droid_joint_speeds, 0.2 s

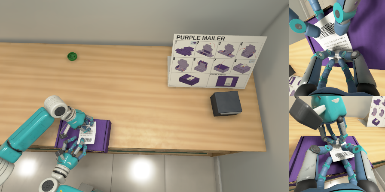R joints 65 -2 -80 76 -7 -88 -138, 521 94 929, 92 0 -39, -23 -80 -55, 36, tips 0 -24 123, 24 0 123, 0 26 124, -24 0 123. L joints 69 13 -31 37 65 -87 -24, 601 92 909, -4 -37 -93, -67 70 -25, 18, tips 0 16 122, 16 0 123, 0 -16 123, -14 0 123. Torso joints 481. Base. Camera 503 -214 1845, 32 10 -94, 31 -95 1

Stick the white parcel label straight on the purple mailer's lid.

[0.01, -0.01, 0.00, -0.01, 0.01, 0.00, 0.00, 0.72, 0.000, 0.000, 0.000, 0.000, 0.000, 0.000, 0.000, 0.000, 0.000, 0.000, 0.000, 0.000, 0.02, -0.04, 0.00, -0.14, 0.00, 0.06, -0.08, 0.75, 0.000, 0.000, 0.000, 0.000, 0.000, 0.000, 0.000, 0.000, 0.000, 0.000, 0.000, 0.000, 0.000, 0.000, 0.000, 0.00]
